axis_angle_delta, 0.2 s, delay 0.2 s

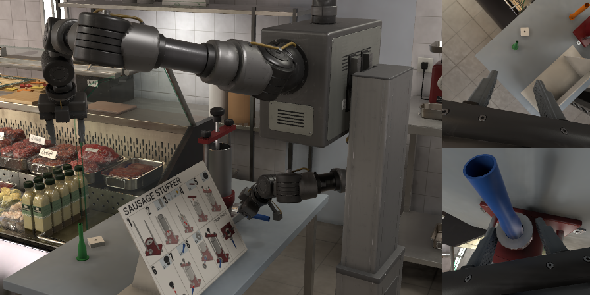R 373 -128 54, 71 -24 -66, -10 90 -43, 62. L 549 416 412, 24 -28 -93, -76 -65 0, 60. Base. Camera -587 1459 842, 52 -80 -29, -84 -54 0

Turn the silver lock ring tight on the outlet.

right position: 0.0 -0.1 0.1; rotation: 0.97 -0.15 -0.19 1.1; gripper: 4.8
left position: 0.0 -0.1 0.0
base: 0.0 0.0 0.0
